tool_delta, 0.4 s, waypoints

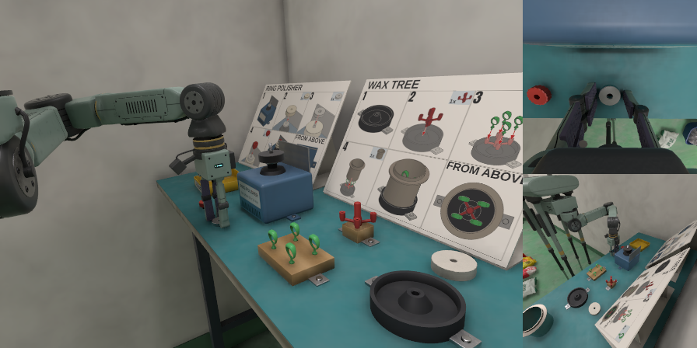R -121 285 663, 0 100 0, 47 0 -88, 45. Camera 305, -3 29 96, 100 10 0

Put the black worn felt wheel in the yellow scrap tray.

R500500490500500500504
